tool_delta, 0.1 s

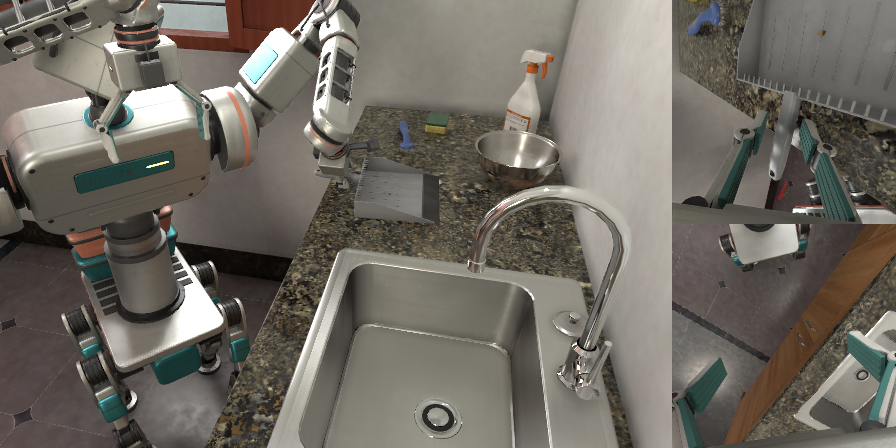R -300 407 814, 0 100 0, 84 0 54, 144. L 23 654 1169, 15 74 65, -17 67 -72, 43. Camera 1624, 0 57 82, 100 0 0

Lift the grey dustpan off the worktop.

R499500501500500500501 L502505523500501500500
